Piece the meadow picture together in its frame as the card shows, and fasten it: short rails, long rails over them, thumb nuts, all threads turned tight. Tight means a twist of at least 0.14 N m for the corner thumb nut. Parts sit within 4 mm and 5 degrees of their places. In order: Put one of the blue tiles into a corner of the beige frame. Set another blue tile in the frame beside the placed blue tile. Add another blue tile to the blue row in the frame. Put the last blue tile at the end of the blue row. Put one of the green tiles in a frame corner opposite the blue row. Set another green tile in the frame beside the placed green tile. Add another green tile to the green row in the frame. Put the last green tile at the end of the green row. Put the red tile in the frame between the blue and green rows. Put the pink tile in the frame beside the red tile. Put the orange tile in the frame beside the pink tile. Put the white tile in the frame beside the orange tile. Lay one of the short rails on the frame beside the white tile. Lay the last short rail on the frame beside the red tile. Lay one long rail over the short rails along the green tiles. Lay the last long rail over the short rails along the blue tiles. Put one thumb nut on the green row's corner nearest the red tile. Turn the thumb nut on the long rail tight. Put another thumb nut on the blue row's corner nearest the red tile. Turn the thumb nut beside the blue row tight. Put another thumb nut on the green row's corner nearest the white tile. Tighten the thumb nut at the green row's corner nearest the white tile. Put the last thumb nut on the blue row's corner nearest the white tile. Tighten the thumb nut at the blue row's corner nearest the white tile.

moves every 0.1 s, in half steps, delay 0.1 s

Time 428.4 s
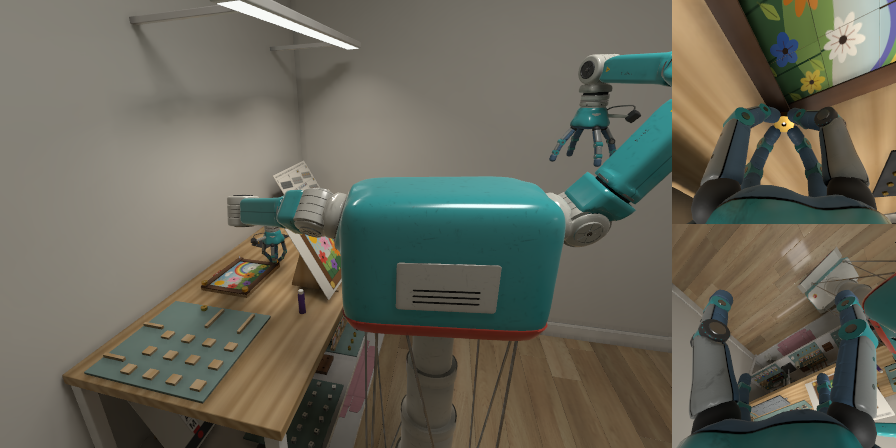C521 R660550483500600500401500515126t500427623i572500623m500572623r428500623e666507411 L434657570500600500400500509016t500515622i515500622m500485622r485500621e427583501

L500496500499618498500
L500496497499616498500
L500496497500618500500
L500498500502616499500
L500496500499616498500
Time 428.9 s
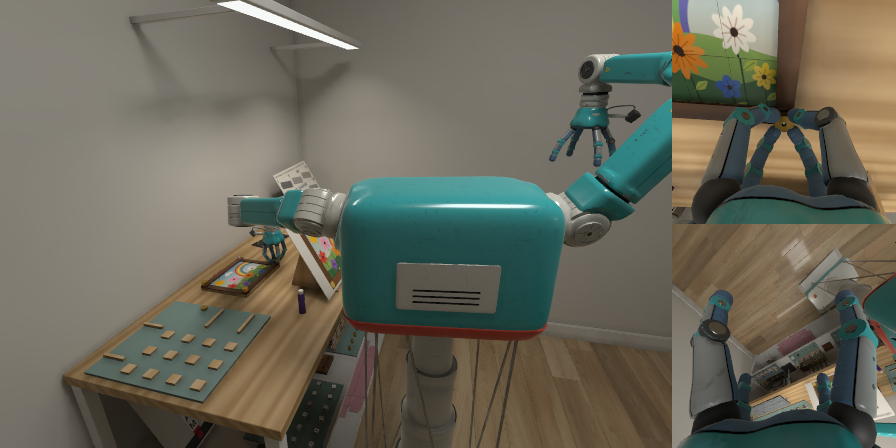C521 R660550484500600500401500515126t500427623i572500623m500572623r428500623e666507411 L434657570500600500462500592016t500515622i515500622m500485622r485500621e428583501

L502496499499616498500
L500498500500616500500
L500496500502614499500
L500496497500616497500
L502498499499616498500
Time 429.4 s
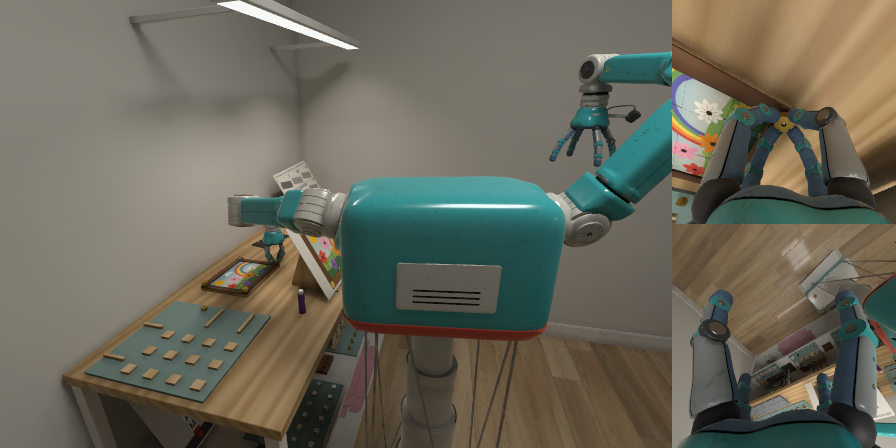C521 R660550483500600500401500515126t500427623i572500623m500572623r428500623e666507411 L434657570500600500563500578016t500515622i515500622m500485622r485500621e428583501

L500496500500616500500
L500496500500616500500
L500498500500616500500
L502496499499616498500
L500496497499616498500
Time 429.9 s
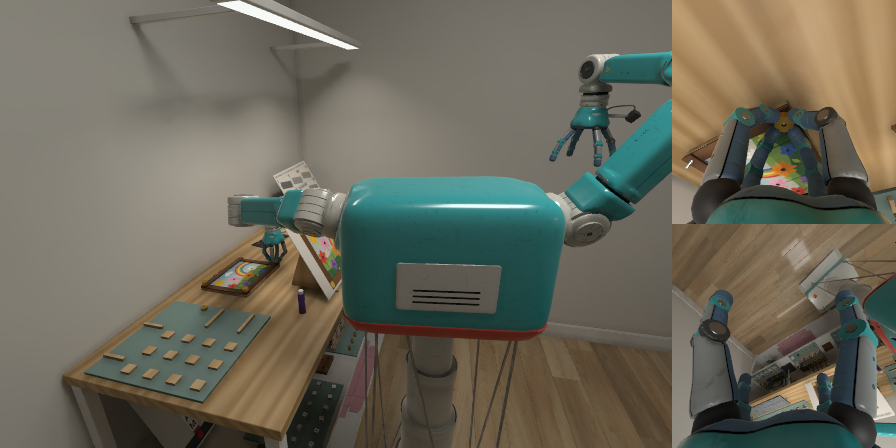C521 R660550483500600500401500515126t500427623i572500623m500572623r428500623e666507411 L434657571500600500598500480016t500515622i515500621m500485622r485500621e428583501

L500496500499616498500
L500496500502616499500
L499496498502612499500
L499496498500594500500
L499496498500568500500
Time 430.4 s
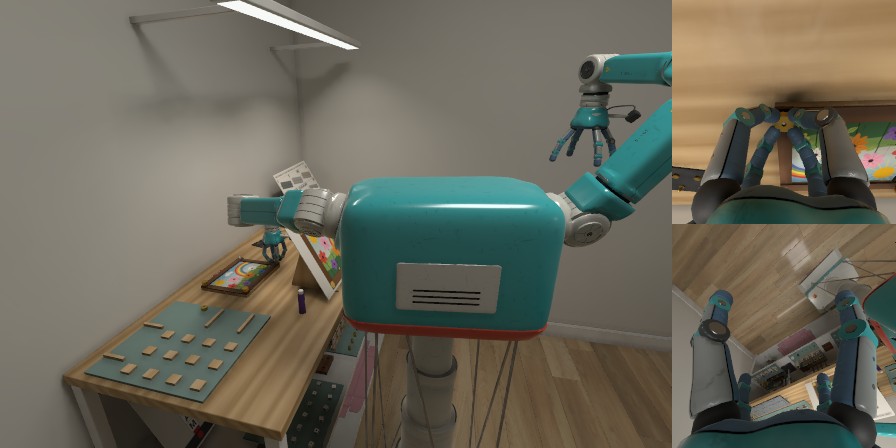C521 R660550483500600500401500515126t500427623i572500623m500572623r428500623e666507411 L434657570500600500530500405016t500515622i515500621m500485622r485500621e427583501

L500496500500536500500
L499496498500512500500
hold
hold
hold
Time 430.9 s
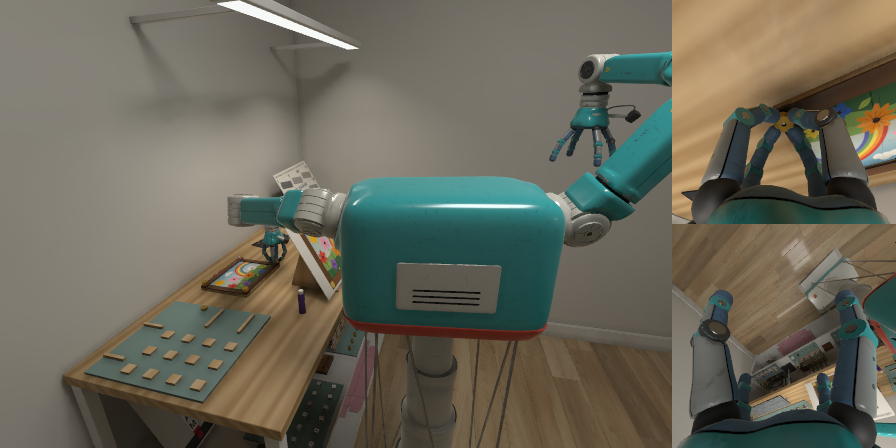C521 R660550484500600500401500515126t500427623i572500623m500572623r428500623e666507411 L434657571500600500498500400016t500515622i515500622m500485622r485500621e428583501

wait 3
L500494497
hold
Lt500493496i491500496m501509496
L499496498
L499496498500498500500t500496498i495500498m500505498r504500498
L499496498500496500500t500500501i499500500m500501500r500500501
L502496499500470500500t500502500i501500500m500499500r498500500
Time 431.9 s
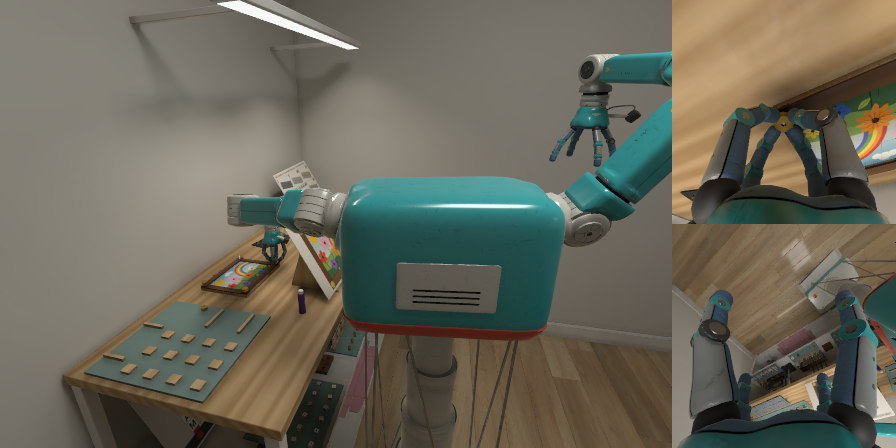C521 R660550484500600500401500515126t500427623i572500623m500572623r428500623e666507411 L434657570500600500499500400016t500515622i515500622m500485622r485500621e427583501

L502496499500424500500t500503500i502500500m500498500r497500500
L502496499500394500500i502500499r498500499
L499498498500386500500m500499499
L499498498501384502500i500500499
L499498498501382502500t500501500i501500501m500499500r500500501
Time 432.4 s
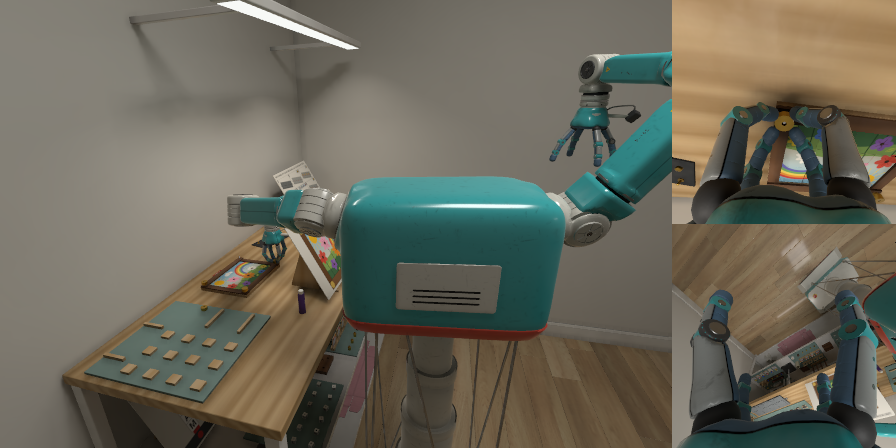C521 R660550483500600500401500515126t500427623i572500623m500572623r428500623e666507411 L434657570500600500563500422022t500518622i517500622m500483622r482500621e428583501

L500498497500384500500i502500501m500498501r499500501
L502498499500384500500t500502500m500498501r498500501
L500498500500382500500t500502501i502500501m500498501r498500501
L500496500501382502500m500498501
L500496497500382503500
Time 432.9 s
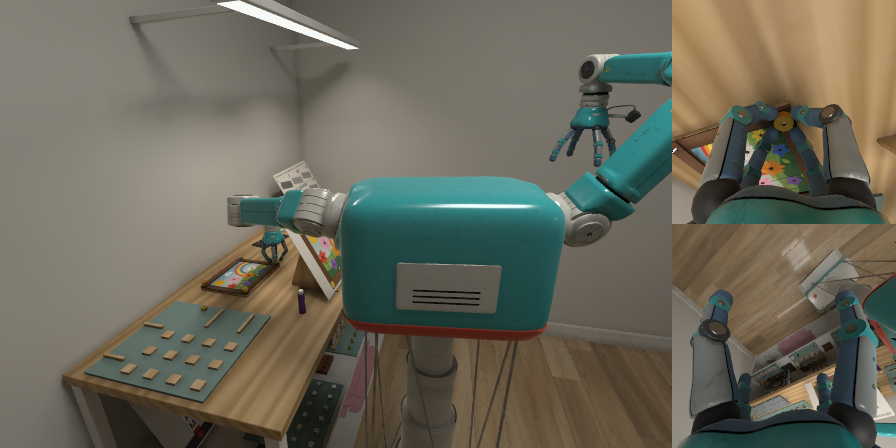C521 R660550483500600500401500515126t500427623i572500623m500572623r428500623e666507411 L434657570500600500598500520025t500520623i519500622m500481623r481500622e427583501

L499496498500384500500
L500498500500382500500
L500498500500382500500
L502498499501384502500
L499496498501384502500
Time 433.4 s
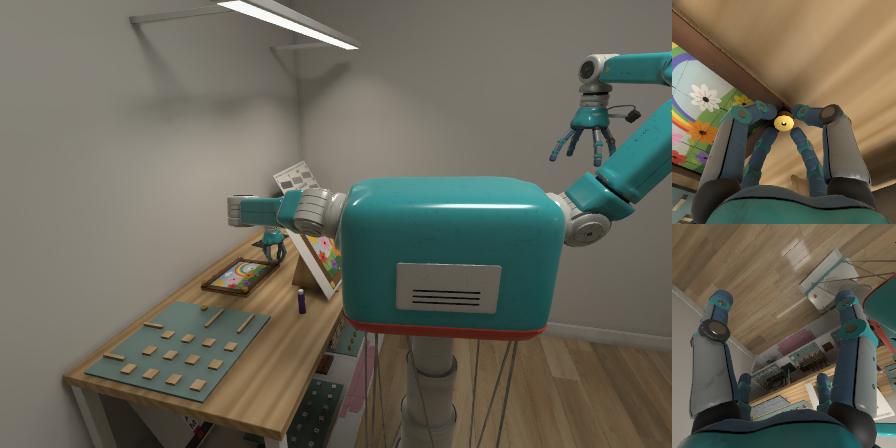C521 R660550483500600500401500515126t500427623i572500623m500572623r428500623e666507411 L434657570500600500527500596027t500521623i520500623m500480623r480500623e428583501

L499496498500382500500
L499498498500384500500
L502498499498384501500
L502498499498382501500
L500498500501384502500
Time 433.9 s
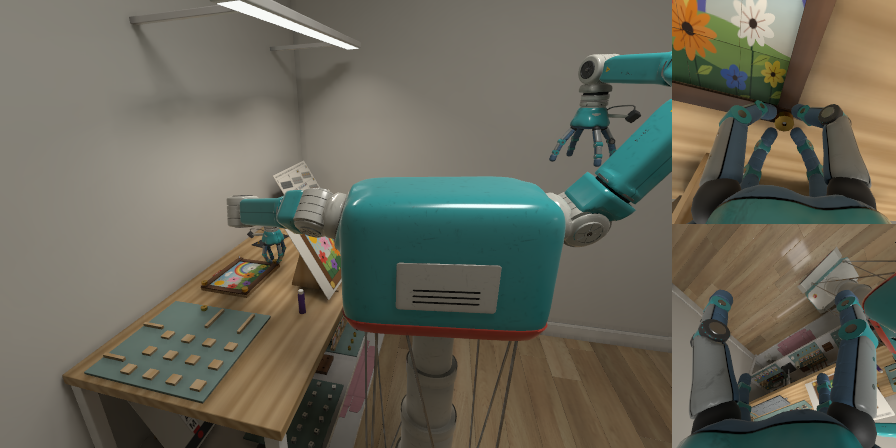C521 R660550483500600500401500515126t500427623i572500623m500572623r428500623e666507411 L434657570500600500428500569027t500521623i520500623m500480623r480500623e427583500

L499498498501382502500
L499496498501384502500
L500496500500384500500
L500498500500384500500
L502498499500382500500
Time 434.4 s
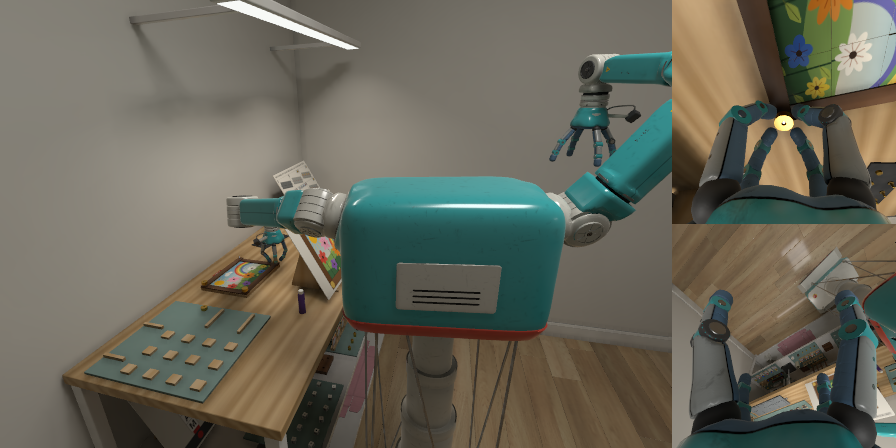C521 R660550483500600500401500515126t500427623i572500623m500572623r428500623e666507411 L434657570500600500405500469027t500521623i520500623m500480623r480500623e427584500

L500498497500396500500
L499496498500420500500
L500496500500448500500
L500498500500476500500
hold
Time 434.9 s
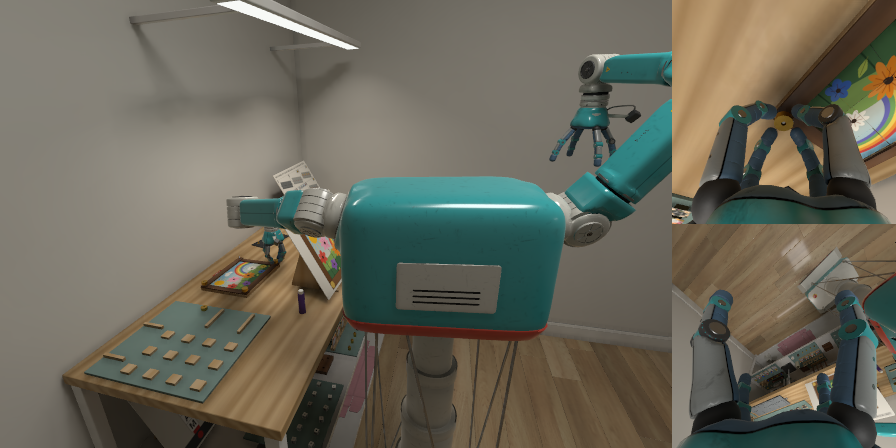C521 R660550483500600500401500515126t500427623i572500623m500572623r428500623e666507411 L434657570500600500459500409027t500521623i520500623m500480623r480500623e427584500

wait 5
L500498500
hold
hold
hold
Lt500494500i495500500m500505500r505500500
L502498499500504500500
L502498499500508500500m500505500
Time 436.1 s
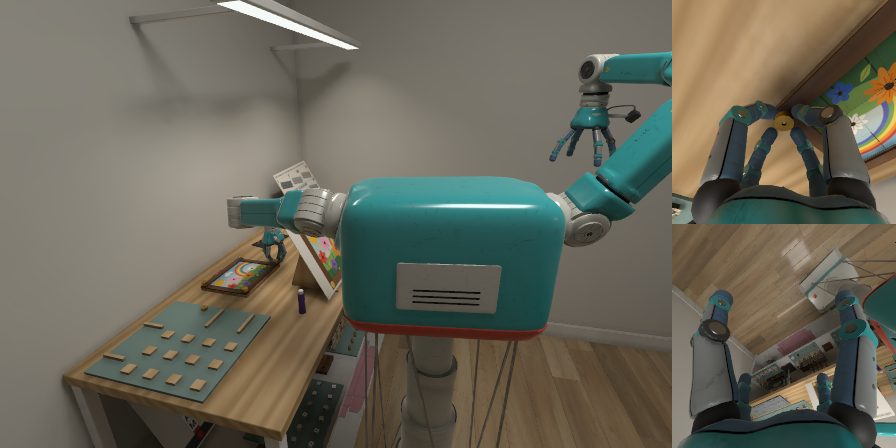C521 R660550483500600500401500515126t500427623i572500623m500572623r428500623e666507411 L434657570500600500462500408026t500520623i520500623m500480623r481500623e428584500

L502498499500518500500t500497498i496500498m500505498r504500498
L500498500500554500500t500494496i492500495m500509495r509500495
L500498500500594500500t500492496i490500495m500511494r512500494
L500498500500612500500t500492496i490500495
L500496500500616500500t500495498i494500498m500506497r507500497
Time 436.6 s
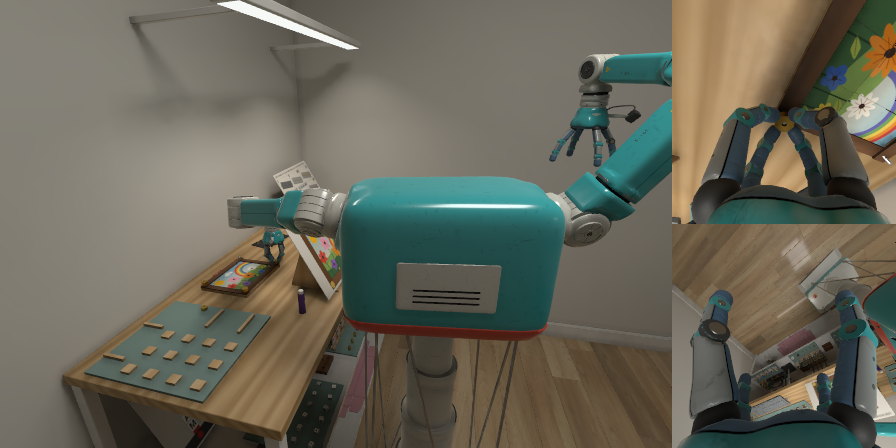C521 R660550484500600500401500515126t500427623i572500623m500572623r428500623e666507411 L434657570500600500428500430016t500515622i515500622m500485622r485500622e428584500

L500496500500616500500
L500496500500616497500
L500496497500616497500i493500497
L500498497500616500500
L499498498500616500500
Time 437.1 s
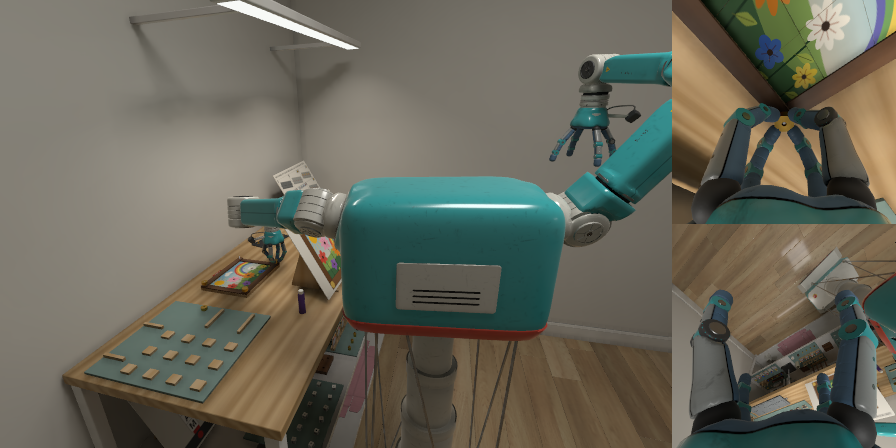C521 R660550484500600500401500515126t500427623i572500623m500572623r428500623e666507411 L434657570500600500405500530017t500515623i515500622m500485622r485500622e428584500

L500496500500616500500
L500498500500614500500t500494497i492501496m500508496r508501496
L500498500499616498500t500495498i493501497m500506497r507501497
L502496499499618498500
L502496499500614497500t500495497i492501496m500508496r508501496
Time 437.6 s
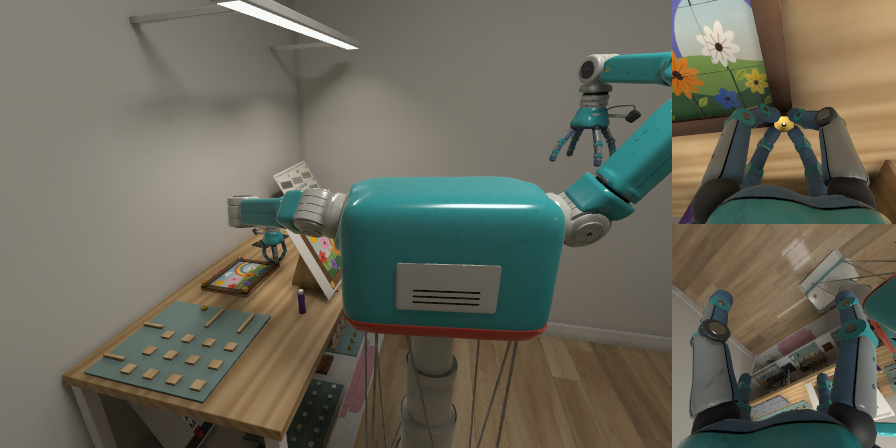C521 R660550483500600500401500515126t500427623i572500623m500572623r428500623e666507411 L434657570500600500482500598016t500515622i515500622m500485622r485500622e428584501

L500498500502616499500t500495498i493501497m500507497r507501497
L499498498502616499500
L500496497500616500500t500496498i494501497r507501497
L500498497499616498500i494501497r507501497
L499498498499616498500
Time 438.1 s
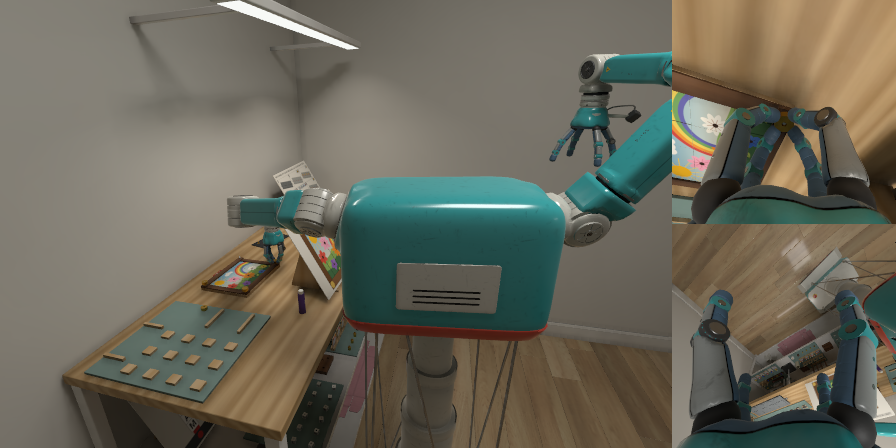C521 R660550483500600500401500515126t500427623i572500623m500572623r428500623e666507411 L434657570500600501578500563017t500515623i515500622m500485622r485500622e427583500

L500496500500616500500
L500496500500616500500
L499496498500616500500
L499496498499616498500
L499496498499614498500t500494498i492501497r508501496
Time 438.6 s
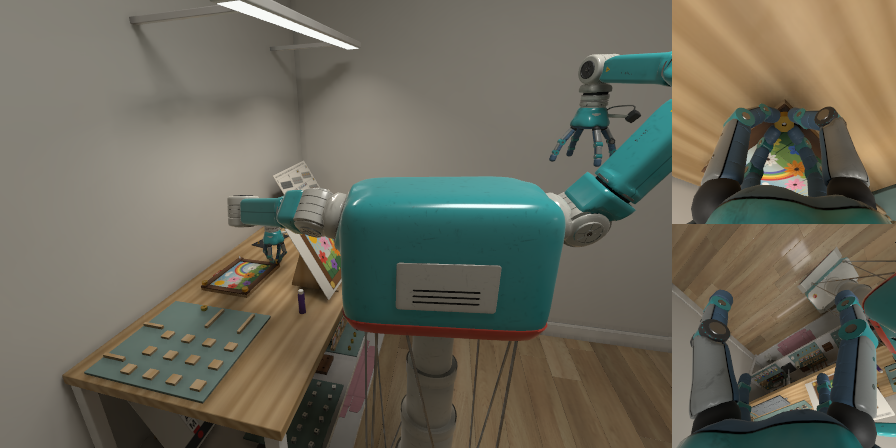C521 R660550484500600500401500515126t500427623i572500623m500572623r428500623e666507411 L434657571500600500592500461017t500515622i515500622m500485622r485500622e428583501

L502496499500616500500t500495497i494501497m500506497r507501496
L500496497500612500500i494501497r507501496
L499496498499592498500t500495498i494501497r507501497
L499496498499568498500i494501497r507501497
L500496500500538500500
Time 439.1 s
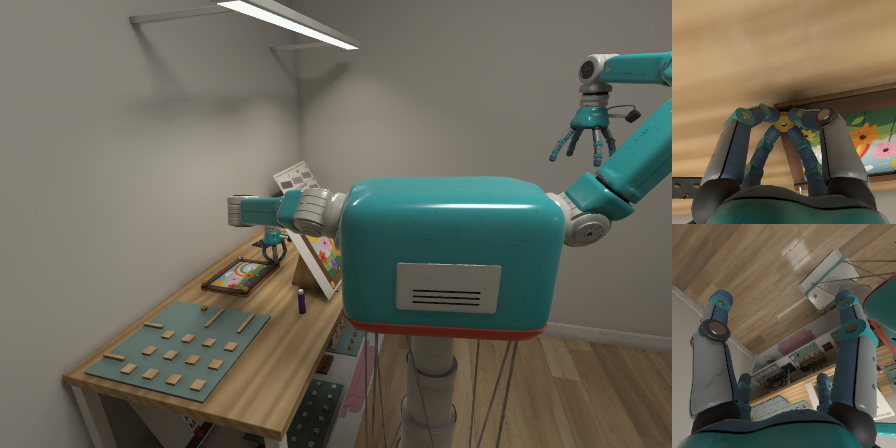C521 R660550483500600500401500515126t500427623i572500623m500572623r428500623e666507411 L434657570500600500517500401017t500515622i515500622m500485622r485500622e428583501

hold
hold
L500496500500496500500t500496498i495501498m500505498r505501498
L500496500500486500500t500499499i498500499m500502499r502500499
L500496497500448500500t500501500i501500500m500499500r499500500
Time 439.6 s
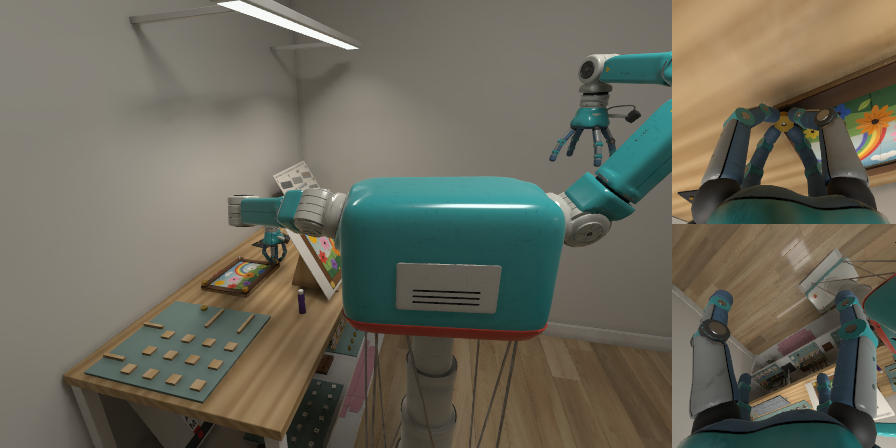C521 R660550483500600500401500515126t500427623i572500623m500572623r428500623e666507411 L434657571500600500501500400017t500515623i515500622m500485622r485500622e428583501

L500496497501410502500t500502500i502500500m500498500r498500500
L499496498501392502500t500503500i503500500m500497500r497500500
L500496500501386502500
L502498499500388500500i501500500r499500500
L502498499500388500500t500501500i501500500m500498500r499500500
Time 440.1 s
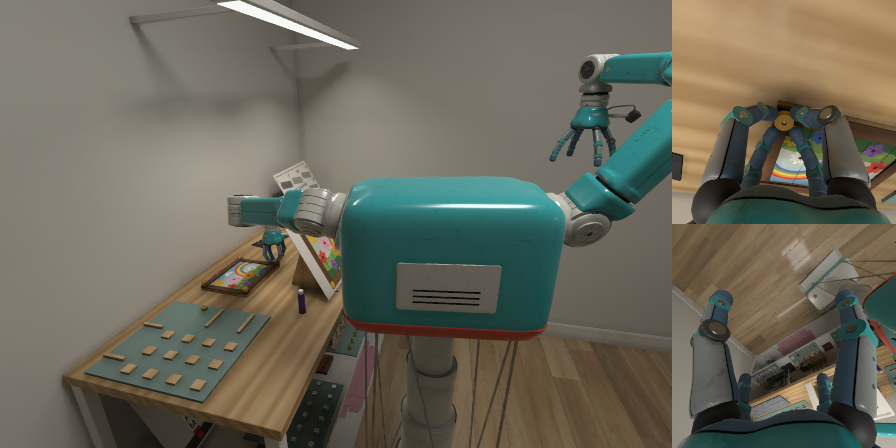C521 R660550483500600500401500515126t500427623i572500623m500572623r428500623e666507411 L434657570500600500571500430023t500519623i518500622m500482622r482500622e428583501

L499496498501388502500t500501500r499500500
L499496498501386502500i502500501r498500501
L499496498501386502500m500499501
L502496499500388500500
L502496499500386500500
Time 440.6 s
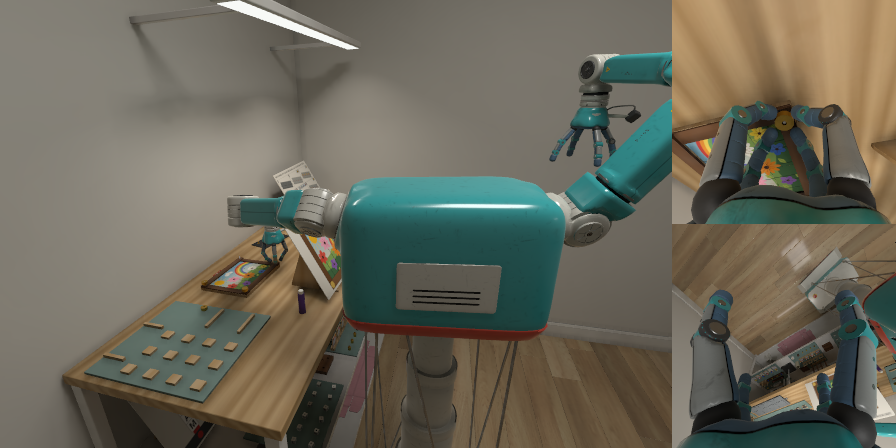C521 R660550483500600500401500515126t500427623i572500623m500572623r428500623e666507411 L434657570500600500596500527026t500520623i520500623m500480623r480500623e428583501

L499498498501386502500
L499498498501388502500
L500496500500388500500
L500496500500388500500
L502498499501386502500e500494503
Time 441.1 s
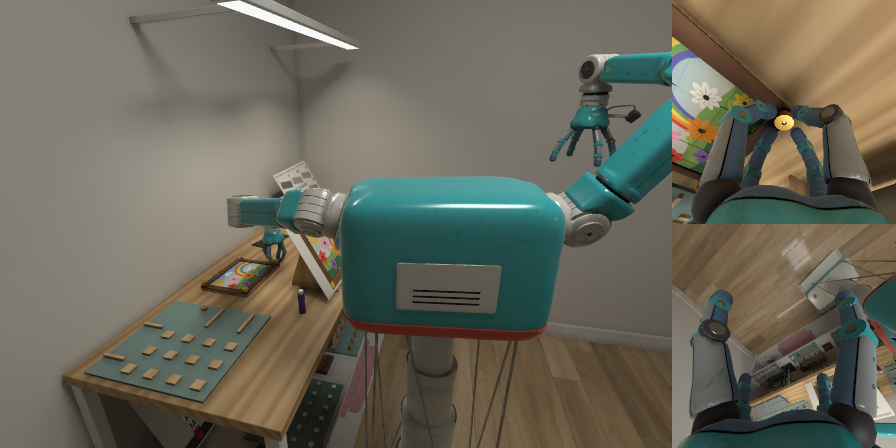C521 R660550483500600500401500515126t500427623i572500623m500572623r428500623e666507411 L434657570500600500525500597027t500520623i520500623m500480623r480500623e427584500

L500498497500386503500
L499496498500388500500
L500498500500388500500
L500498500500392500500
L502498499500408500500
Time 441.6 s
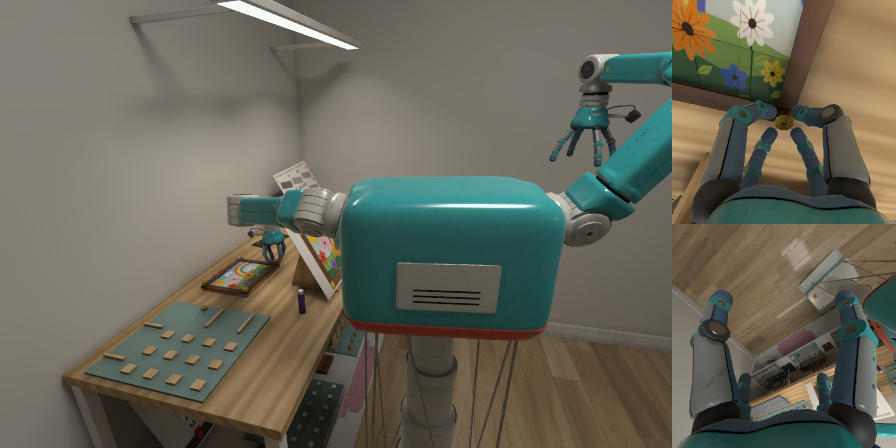C521 R660550483500600500401500515126t500427623i572500623m500572623r428500623e666506411 L434657570500600500428500570027t500520623i520500623m500480623r480500623e427583501

L499498498500432500500
L499496498498462501500
hold
hold
hold
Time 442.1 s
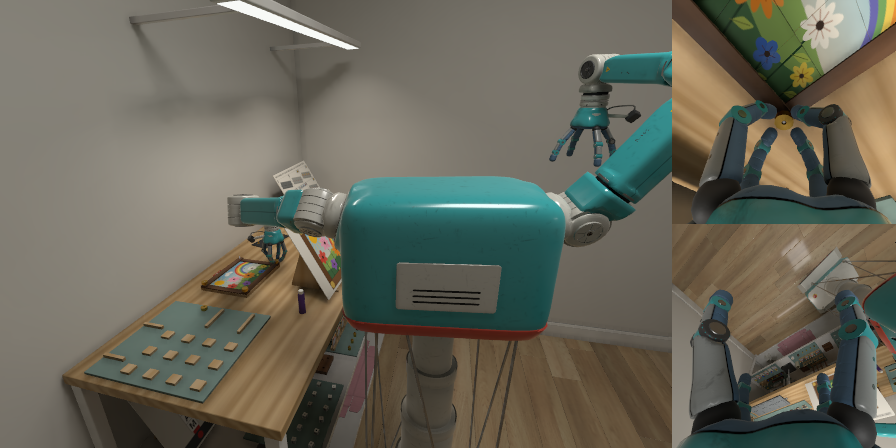C521 R660550483500600500401500515126t500427623i572500623m500572623r428500623e666506411 L434657570500600499403500524027t500520623i520500623m500480623r480500623e428583501

Lt500497500i496500500m500505500r505500500
L500498500503502500500t500496501i495500500m500506500
L500498500503506500500i495500500r506500500
L500498497500510500500t500495500i495500500m500506500r506500500
L500498497499516498500t500494500i500500499m500501500r505500500
L499498498500528500500t500491495i488500494m500513493r512500493
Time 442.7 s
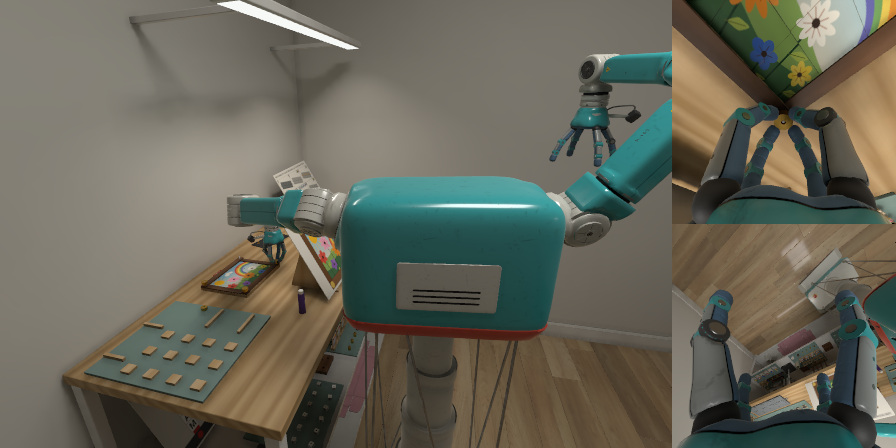C521 R660550483500600500401500515126t500427623i572500623m500572623r428500623e666506411 L434656570500600501404500529019t500516624i517500624m500484624r484500624e427583500

L499500498500562500500t500485490i478500486m500523485r523500485
L500502497500596500500t500479485i470500479m500532476r530500477
L500504497500614500500t500486491i476500485m500525484r522500485
L499504498497616500500i475500484m500525483r523500484
L499506498497616500500t500486491i474500483m500526482r524500483
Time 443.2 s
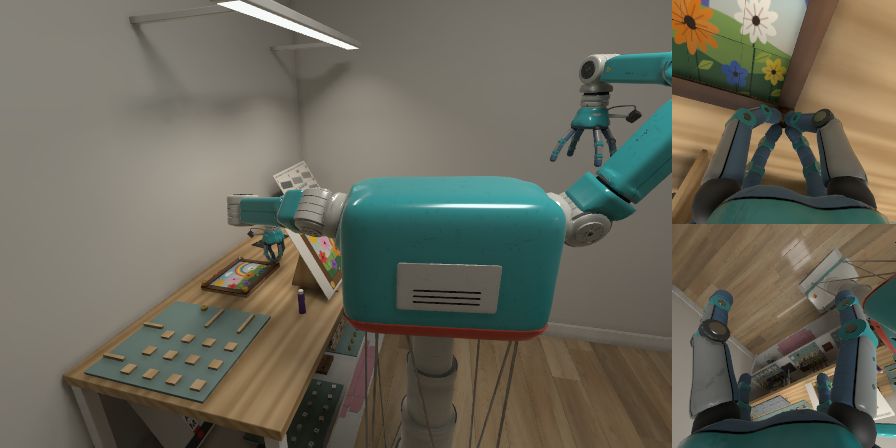C521 R660550483500600500401500515126t500427623i572500623m500572623r428500623e666506411 L434656571500600501441499581009t500510621i514500622m500488622r489500622e427583501

L499506498500616500500t500485490i473500482m500527481r525500482
L499506498502616499500t500484489i472500480m500528479r526500480
L497508500502616499500
L497508500500616500500
L497508500500616500500
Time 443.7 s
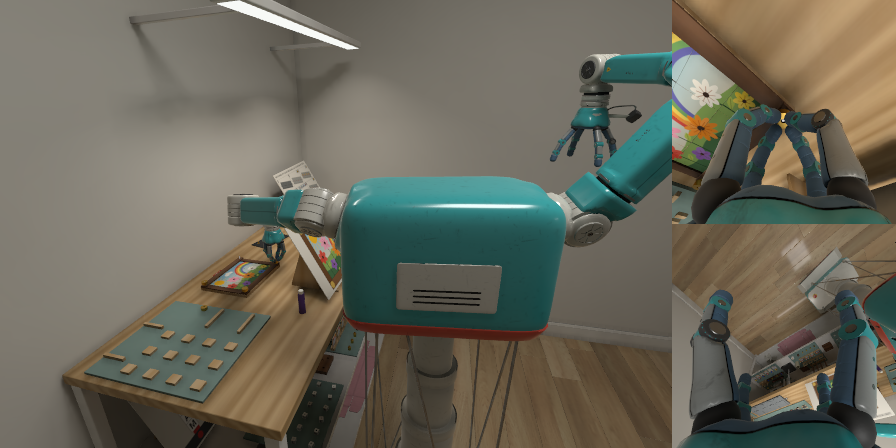C521 R661550483500600501401500515126t500427623i572500623m500572623r428500623e666506411 L435656570500600500543500590009t500510621i514500622m500488622r489500622e428583501

L497510500499616498500
L498510501499616498500
L498510501499616498500
L498510501500616497500
L500510500500616497500
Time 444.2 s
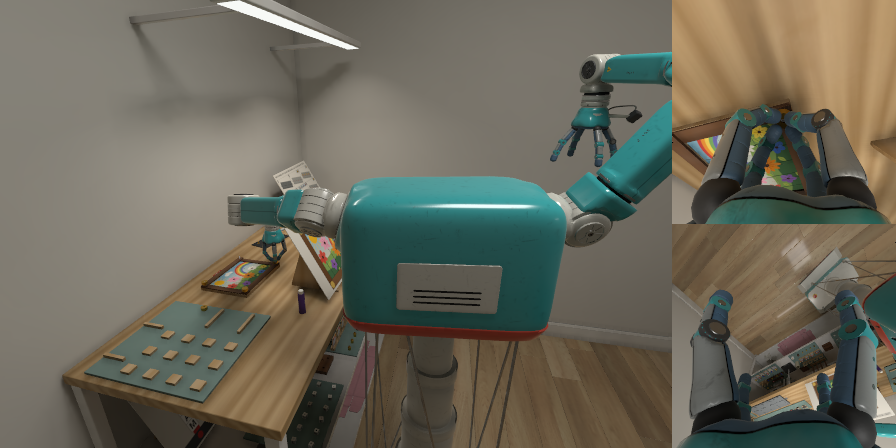C521 R661550483500600501401500515126t500427623i572500623m500572623r428500623e666506411 L434656570499600500600501505009t500510621i514500622m500488622r489500622e428583501

L500510500499614498500
L501510502499602498500
L501510502499588498500
L501510502499572498500
L501510502499558498500
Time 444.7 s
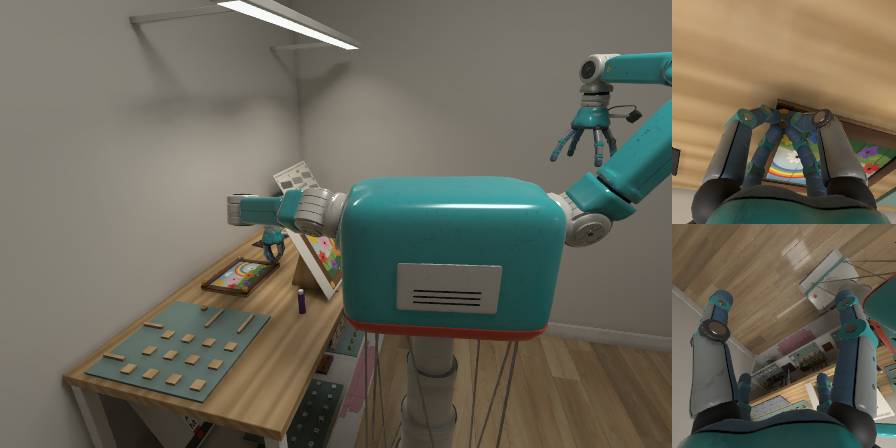C521 R661550483500600501401500515126t500427623i572500623m500572623r428500623e666506411 L434656570500600501561501421009t500510621i514500622m500488622r489500622e427582501

L503510500499546498500
L503510500499532498500
L503510500497518500500
hold
hold
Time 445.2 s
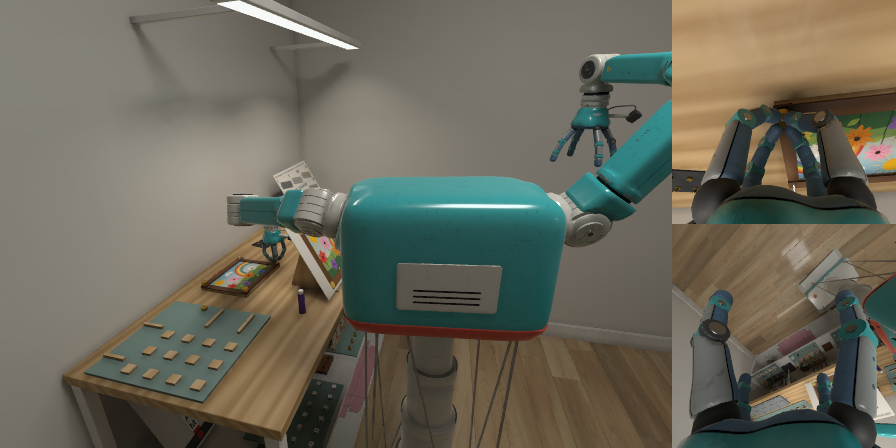C521 R660550483500600501401500515126t500427623i572500623m500572623r428500623e666506411 L434656570500600500530500404009t500510621i514500622m500488622r489500622e427583501

L502504499500502500500i473500481m500527480
L502500499t500490493i480500487m500520487r519500487
Lt500502499i495500496m500504496r503500496
L503498500t500510502i507500501m500492501r491500501
Lt500512503i509500502m500490502r489500502
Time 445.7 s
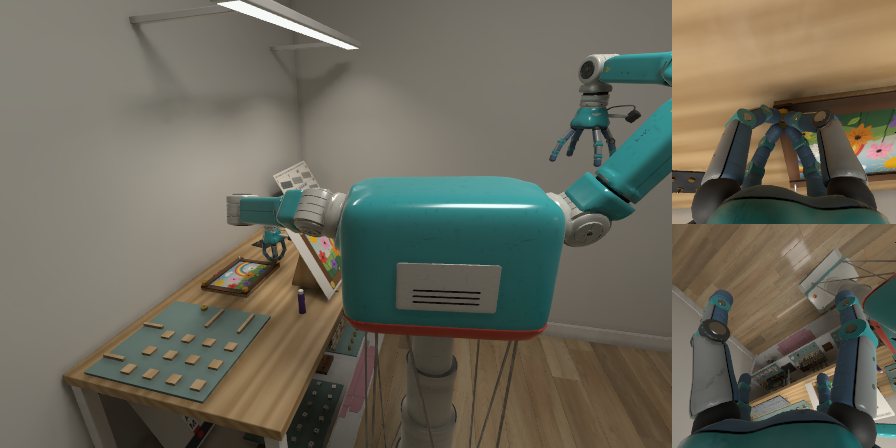C521 R660550483500600500401500515126t500427623i572500623m500572623r428500623e666507411 L434656570500600500529501404009t500511621i514500622m500488622r489500622e427582500

Lt500512504i510500503m500488503r488500503
L499496498t500506501i507500501m500492501
L499486498t500503500r496500500
L499472498
L499456498500496500500
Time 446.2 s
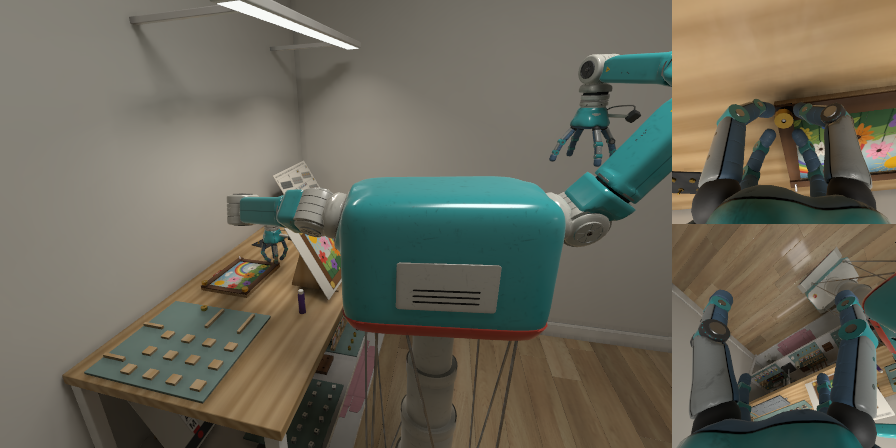C521 R660550484500600500401500515126t500427623i572500623m500572623r428500623e666506411 L434655570500600500528500404033t500523623i523500623m500477623r477500623e427582500

L497446493500488500500
L490438482500474500500
L482436471500462500500
L472442456500450500500
L466456445500442500500
